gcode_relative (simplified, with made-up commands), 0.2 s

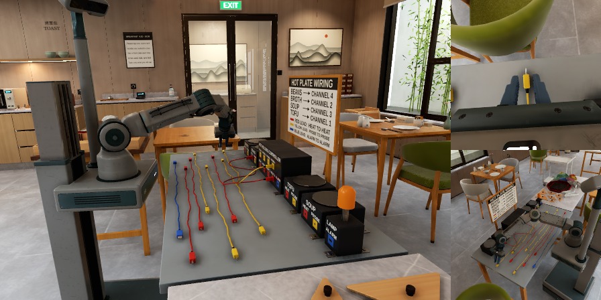R 492 588 53, -5 48 -87, 99 11 0, 24. Base. Camera 434 -1094 441, 4 97 -24, 100 -5 -3

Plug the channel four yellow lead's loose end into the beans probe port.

G91 G1 X0.1 Y-0.3 Z-21.1 A0.3 B0.3 C-0.5 S23.8
